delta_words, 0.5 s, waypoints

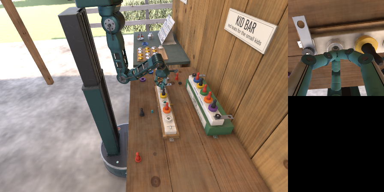R 99 651 897, 0 100 0, -56 0 -83, 6, tips 0 -7 152, 11 6 152, -12 7 152. Base. Camera 747, -3 64 77, 100 5 0

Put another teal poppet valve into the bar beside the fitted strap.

R right 4 down 7 away 3 tipaway 0 close 6t500509495i486494493m513492493 B500500500
